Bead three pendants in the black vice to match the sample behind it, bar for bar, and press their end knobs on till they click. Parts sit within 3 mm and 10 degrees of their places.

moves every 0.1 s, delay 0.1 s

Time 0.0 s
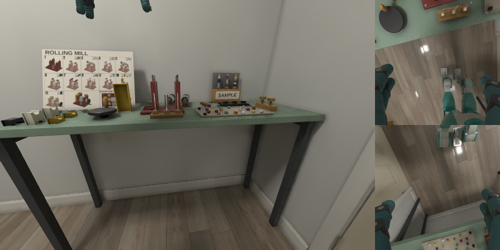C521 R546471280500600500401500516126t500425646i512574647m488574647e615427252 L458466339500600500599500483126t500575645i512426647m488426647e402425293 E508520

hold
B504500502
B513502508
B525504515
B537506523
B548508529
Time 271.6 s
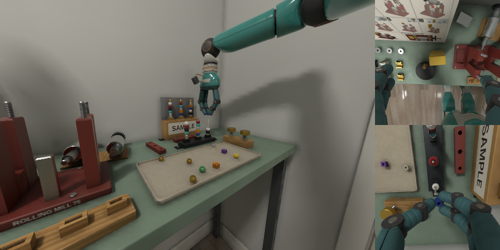C511 R523511379500600500443500582003t500489646i512510647m488509647e579446330 L394467282500600501584500555126t500575645i512426647m488426647e385426210 E466510

R500509495
R501509498
R501514499
R500519500
R500519500
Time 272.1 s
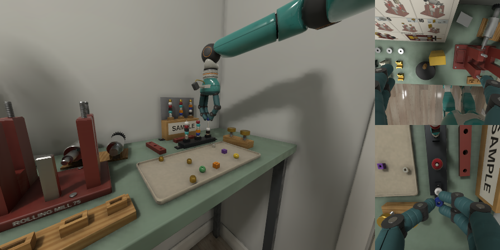C511 R523518378500600500443500582003t500489646i512510647m488509647e580448330 L395467282500600501583500555126t500575645i512426647m488426647e385426210 E466510

R500516500
R500511500e498500501
R500507500
hold
hold
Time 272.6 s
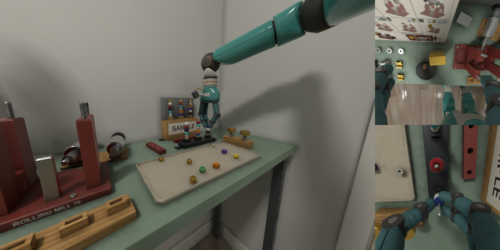C510 R520523378500600500443500582003t500489646i512510647m488509647e577448331 L392466281500600501583500555126t500575645i512426647m488426647e383425209 E466510

hold
R500500500t500505498i500496499m500497499
Rt500502500i500499500m500499500
Rt500499500i500501500m500501500
Rt500498500i500502500m500502500
Rt500497500i500503500m500504500
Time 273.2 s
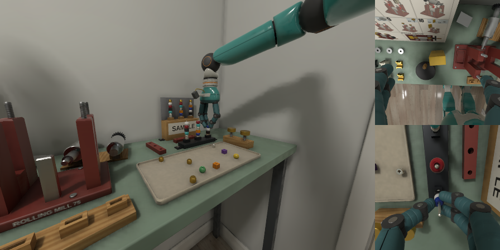C510 R520523378500600500443500582006t500488646i512511647m488510647e577448331 L392466281500600501583500555126t500575645i512426647m488426647e383425209 E466510

Rt500496500i500504500m500504500
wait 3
Rt500500499
hold
hold
R500496500
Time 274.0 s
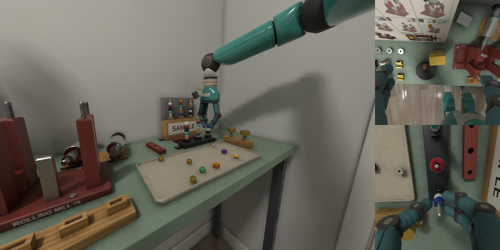C510 R520523378500600500443500582014t500484645i512515647m488514647e577448331 L392466281500600501583500555126t500575645i512426647m488426647e383425209 E466510

R500477500
R499459498500499501500
R499468486500492500500
R498488473500485500500
R498500467499481500500
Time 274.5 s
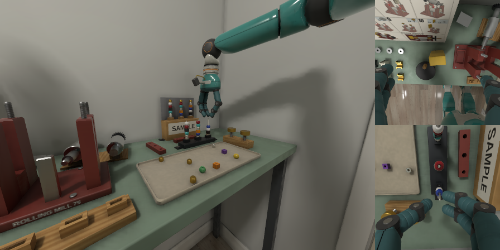C510 R520511374500600501436499577014t500484645i512515647m488514647e581445328 L392466281500600501583500555126t500575645i512426647m488426647e383425209 E466510

R498503467499481500500
R498504467500481500500
R497505467500481500500
R497506468500481500500
R498507468499481500500
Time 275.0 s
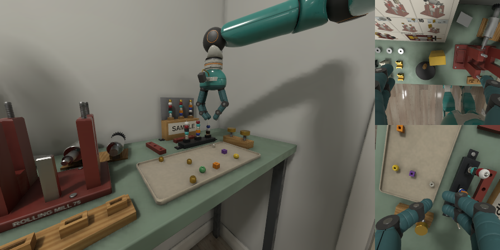C510 R518512356500600501413499550014t500484645i512515647m488514647e588445325 L392466281500600501583500555126t500575645i512426647m488426647e383425209 E466510

R498508468499481500500
R498509468500481500500e504498496
R498510468500481500500
R497511469500481500500
R498514470499482500500
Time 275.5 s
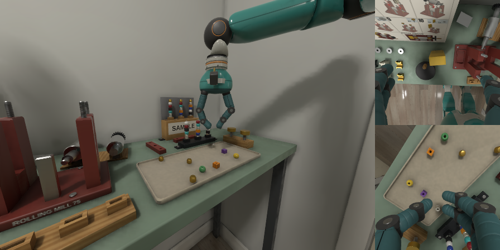C511 R520518338500600501401500515014t500484645i512515647m488514647e593446322 L394467282500600501583500555126t500575645i512426647m488426647e385426210 E466510

R498516471499482500500
R498518473500481500500
R498520476500481500500
R499521482499484500500
R499520489499487500500
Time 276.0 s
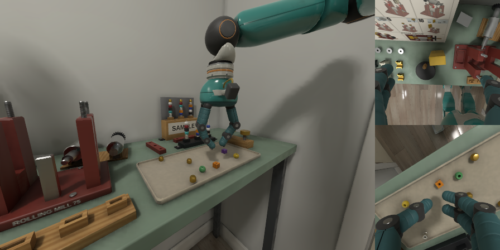C511 R519529323500600500402500478014t500484645i512515647m488514647e590448324 L394467282500600501583500555126t500575645i512426647m488426647e385426210 E466510

R499512495500492500500
hold
hold
hold
R500504501500501500500
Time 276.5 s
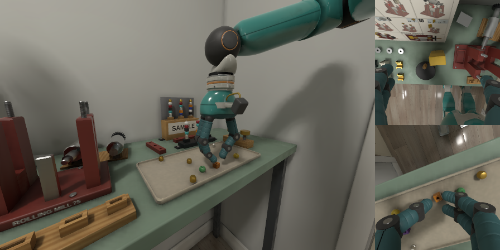C511 R518532321500600500404500471014t500484645i512515647m488514647e589449325 L395467282500600501584500555126t500575645i512426647m488426647e385426210 E466510

R500509503
R501511502
R501510501
R500508500
R500505500
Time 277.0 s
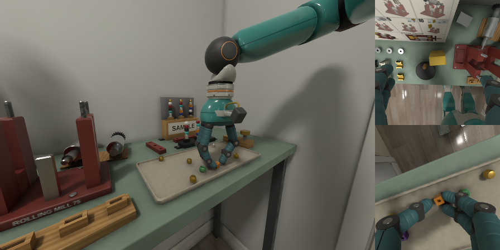C511 R518537322500600500404500472014t500484645i512515647m488514647e588450326 L395467282500600501583500555126t500575645i512426647m488426647e385426210 E466510

R500502500
Rm500501500
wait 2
R500502500
R500503500m500501500
Rt500501501m500502500
Ri500501500
Rm500501500
hold
Rt500505500i500496500m500496500
Ri500495500m500495500
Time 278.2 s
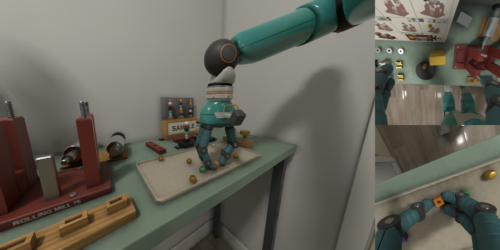C511 R518537322500600500404500472013t500485646i512515647m488515646e588451327 L395467282500600501583500555126t500575645i512426647m488426647e385426210 E466510

Rt500505500
Rt500506500i500495500m500495500
Rt500501499i500500499m500495500
Ri500500499m500495500
Rm500495500
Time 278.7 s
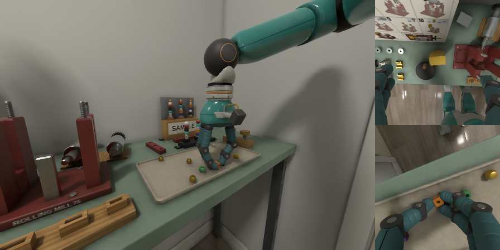C511 R518537322501600500404501472007t500486646i512512647m488508647e588451327 L394467282500600501583500555126t500575645i512426647m488426647e385426210 E466510

Rt500506498i500496499m500499499
Rt500509498i500494499m500498499
hold
Rm500499499
Ri500494498
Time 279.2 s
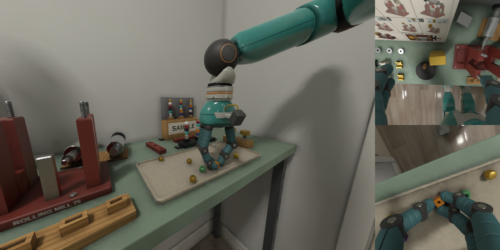C511 R518537322500600500404500472003t500488646i512512647m488505646e588451327 L395467282500600501584500555126t500575645i512426647m488426647e385426210 E466510

hold
hold
R500501500
R500498500500501500500
R500492501500505500500
R501485503500510500500
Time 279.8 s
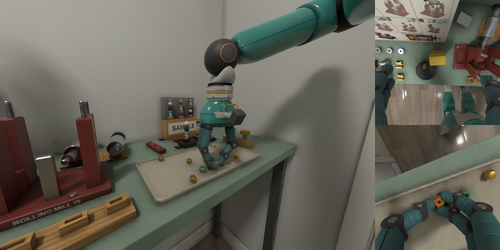C511 R518537322500600500404500473003t500489646i512512647m488505645e588450326 L394467282500600501583500555126t500575645i512426647m488426647e385426210 E466510

R501481507500515501500
R501479511500517500500e506492494
R501480514500518500500
R501481517500518500500
R502484519499518500500
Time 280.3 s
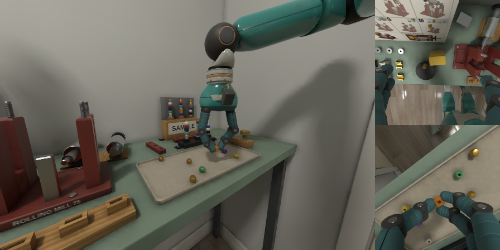C511 R519525329500600500400500506003t500489646i512512647m488505645e592447323 L394467282500600501583500555126t500575645i512426647m488426647e385426210 E466510

R502485520500518500500
R502487521500518500500i500492497m500501500
R502488521500518500500
R502489522500518499500
R502490523500518499500
